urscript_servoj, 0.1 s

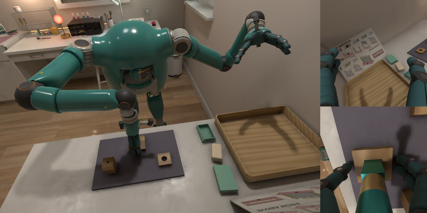R joints 109 49 -78 109 88 -84 88, 453 -51 33, 2 0 -100, 100 -7 2, 85, tips 0 -52 145, 12 51 147, -12 51 147. L joints 17 56 72 125 -81 79 -122, 405 437 334, 88 -41 -22, -47 -79 -40, 126, tips 0 75 145, 12 -74 147, -12 -74 147. Torso joints 378. Base. Camera 880 5 604, -74 10 -67, 18 98 -6
servoj([1.9016, 0.8533, -1.3672, 1.9090, 1.5282, -1.4624, 1.5438]) # right
rq_move(82) # right
set_thumb([0.000, -0.052, 0.145]) # right
set_index([0.012, 0.051, 0.147]) # right
set_middle([-0.012, 0.051, 0.147]) # right
servoj([0.2992, 0.9748, 1.2598, 2.1890, -1.4079, 1.3785, -2.1253]) # left
rq_move(0) # left
set_thumb([0.000, 0.075, 0.145]) # left
set_index([0.012, -0.074, 0.147]) # left
set_middle([-0.012, -0.074, 0.147]) # left
set_torso([0.378])
set_base([0.000, 0.000, 0.0000])

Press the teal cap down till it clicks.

servoj([1.8980, 0.8487, -1.3743, 1.9045, 1.5300, -1.4681, 1.5422]) # right
rq_move(81) # right
set_thumb([0.000, -0.051, 0.145]) # right
servoj([0.3012, 0.9798, 1.2586, 2.1862, -1.4081, 1.3771, -2.1233]) # left
set_torso([0.377])
set_base([0.000, 0.000, 0.0001])
